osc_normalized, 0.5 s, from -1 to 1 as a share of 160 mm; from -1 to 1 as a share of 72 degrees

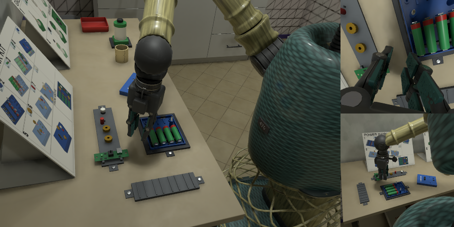R 604 -12 77, 9 -6 -99, -83 55 -11, 27. Camera 743 566 609, -28 -73 -62, -95 29 9

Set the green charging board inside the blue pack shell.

[0.138, 0.059, -0.010, 0.006, 0.032, 0.718, 0.51]
